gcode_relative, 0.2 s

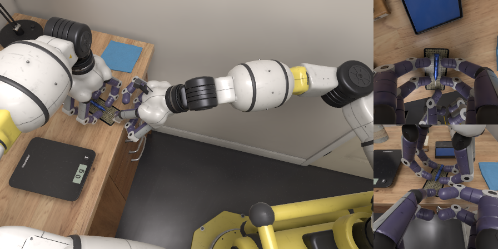R 585 530 25, 26 74 -62, 94 -34 -1, 2, tips 0 -10 235, 29 18 173, -29 18 173, -29 -18 173. L 624 610 5, 0 0 -100, 77 -64 0, 25, tips 29 25 211, 29 -25 210, -29 -25 211, -29 25 211. Camera 112 439 839, 43 -15 -89, -15 -98 9

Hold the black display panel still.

T1 G91 G1 X0.0 Y0.0 Z0.0 A0.0 B0.0 C0.0 S4.7
T2 G91 G1 X-0.2 Y-0.1 Z14.8 A0.0 B0.0 C0.0 S24.2
